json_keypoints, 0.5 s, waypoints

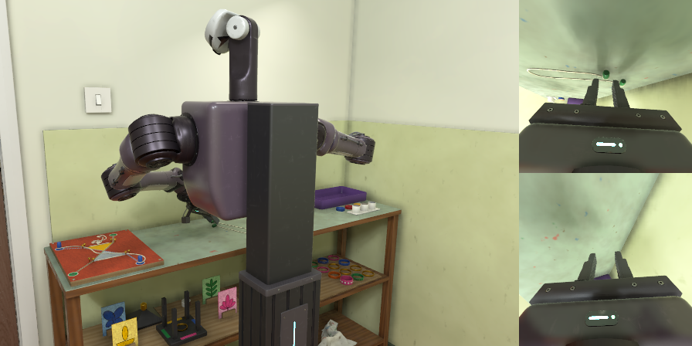R 522 -457 121, 51 -26 -82, 84 34 42, 34. L 569 -198 32, 25 -66 -71, 94 35 0, 25. Base. Camera -801 553 525, 80 -57 -19, -58 -82 2
{"right": {"points": [460.2, -425.9, 218.8, 498.8, -466.0, 109.1, 544.6, -447.8, 132.1]}, "left": {"points": [539.0, -118.2, 117.3, 589.5, -189.8, 32.3, 547.7, -205.6, 32.5]}, "base": [0.0, 0.0, 0.000]}

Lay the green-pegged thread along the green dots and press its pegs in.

{"right": {"points": [460.2, -426.1, 218.7, 498.9, -466.2, 109.0, 544.7, -448.0, 131.9]}, "left": {"points": [535.9, -118.5, 99.3, 577.2, -193.5, 14.6, 558.7, -201.1, 14.7]}}
